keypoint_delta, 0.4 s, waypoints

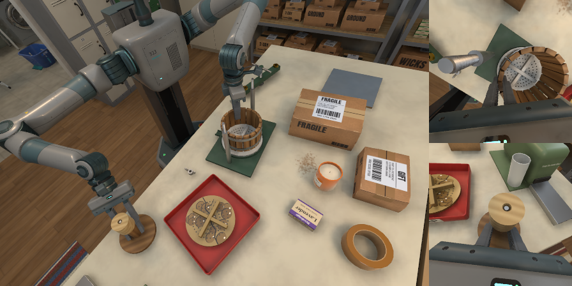R -371 696 198, 31 77 -56, -87 0 -49, 35. L 1 632 630, 0 100 0, 20 0 -98, 12. Base. Camera 731, -11 78 61, 99 14 0

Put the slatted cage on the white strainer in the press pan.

R500500500470501483530501517 L500516501498501509502501486 B500500500
